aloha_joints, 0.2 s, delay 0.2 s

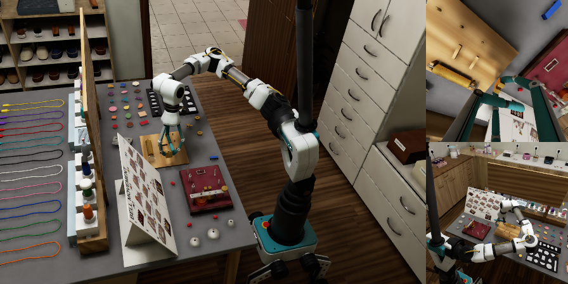R joints 126 62 -104 105 -75 80 124, 571 -210 76, 13 21 -97, -13 97 20, 50, tips 0 53 154, 19 7 201, -19 6 201. Torso joints 173. Base. Camera 758 982 1228, -23 -71 -67, -96 26 6
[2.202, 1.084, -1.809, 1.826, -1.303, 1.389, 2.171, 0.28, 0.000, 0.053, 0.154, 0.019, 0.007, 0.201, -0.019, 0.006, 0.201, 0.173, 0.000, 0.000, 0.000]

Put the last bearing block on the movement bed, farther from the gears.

[2.222, 1.103, -1.775, 2.143, -1.330, 1.308, 2.567, 0.20, 0.000, 0.053, 0.154, 0.005, 0.006, 0.197, -0.004, 0.004, 0.197, 0.174, 0.000, 0.000, 0.000]
